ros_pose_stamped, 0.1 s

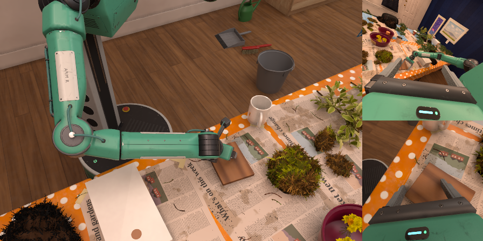R 594 -303 25, 16 56 -81, 98 -16 9, 95. L 581 108 501, -2 -98 -21, -93 -6 36, 110. Camera 634 -929 888, -19 63 -75, 96 29 0
right_pose: {position: {x: 0.5936, y: -0.3034, z: 0.0246}, orientation: {x: -0.715, y: -0.628, z: -0.259, w: 0.168}}
right_gripper: {position: 0.0947}
left_pose: {position: {x: 0.5809, y: 0.1085, z: 0.5006}, orientation: {x: 0.640, y: -0.444, z: 0.346, w: 0.523}}
left_gripper: {position: 0.1100}

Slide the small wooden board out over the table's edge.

right_pose: {position: {x: 0.5914, y: -0.3029, z: 0.0198}, orientation: {x: -0.714, y: -0.630, z: -0.253, w: 0.172}}
right_gripper: {position: 0.0942}
left_pose: {position: {x: 0.5814, y: 0.1083, z: 0.5003}, orientation: {x: 0.640, y: -0.444, z: 0.346, w: 0.523}}
